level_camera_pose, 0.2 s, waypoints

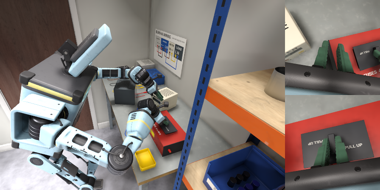R 154 625 707, 61 76 24, 35 1 -93, 13. L 139 554 869, 64 76 -5, -9 0 -100, 19. Base. Camera 746, 1 52 85, 100 -2 0
R539656427561576524535501407013 L535639467564576495491500400019 B500500500

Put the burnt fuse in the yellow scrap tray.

R539650427561576524536501407000 L535638467
